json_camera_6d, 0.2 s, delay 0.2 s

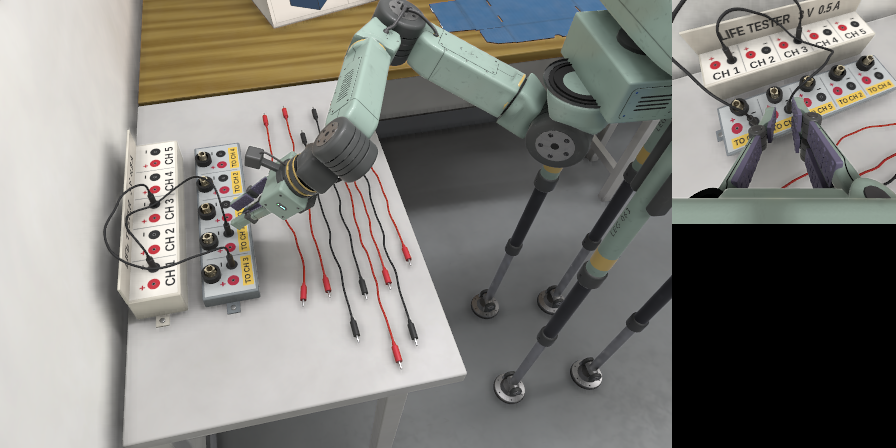R -156 -17 862, -68 35 64, 17 -78 61, 20. Base. Camera 772, 0 -61 -79
{"arm": {"position": [-0.156, -0.017, 0.862], "rotation": [-0.708, -0.526, -0.471, 0.174, -0.776, 0.606], "gripper": 0.020}, "base": [0.000, 0.000, 0.000]}

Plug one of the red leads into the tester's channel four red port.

{"arm": {"position": [-0.126, -0.001, 0.838], "rotation": [-0.721, -0.679, -0.138, 0.530, -0.668, 0.522], "gripper": 0.020}, "base": [0.000, 0.000, 0.000]}
